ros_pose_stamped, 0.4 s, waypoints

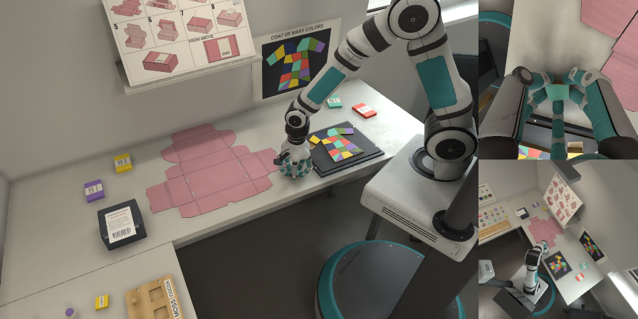R 435 170 816, 0 0 -100, 61 -79 0, 34, tips 0 -24 147, 22 -7 147, 14 20 147, -15 21 147, -24 -7 147. Base. Camera -79 873 1688, 55 -48 -68, -69 -72 -6
pose: {position: {x: 0.4350, y: 0.1704, z: 0.8158}, orientation: {x: -0.946, y: -0.324, z: 0.001, w: 0.001}}
gripper: {position: 0.0337}
thumb: {thumb_x: 0.0000, thumb_y: -0.0240, thumb_z: 0.1471}
index: {index_x: 0.0222, index_y: -0.0072, index_z: 0.1473}
middle: {middle_x: 0.0144, middle_y: 0.0202, middle_z: 0.1469}
ring: {ring_x: -0.0152, ring_y: 0.0207, ring_z: 0.1470}
little: {little_x: -0.0240, little_y: -0.0075, little_z: 0.1469}
base: {forward: 0.0000, left: 0.0000, turn_left: 0.000}

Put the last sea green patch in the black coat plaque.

pose: {position: {x: 0.4351, y: 0.1696, z: 0.8184}, orientation: {x: -0.946, y: -0.324, z: 0.001, w: 0.000}}
gripper: {position: 0.0168}
thumb: {thumb_x: 0.0000, thumb_y: -0.0194, thumb_z: 0.1455}
index: {index_x: 0.0154, index_y: -0.0050, index_z: 0.1448}
middle: {middle_x: 0.0112, middle_y: 0.0148, middle_z: 0.1443}
ring: {ring_x: -0.0110, ring_y: 0.0156, ring_z: 0.1444}
little: {little_x: -0.0177, little_y: -0.0055, little_z: 0.1444}
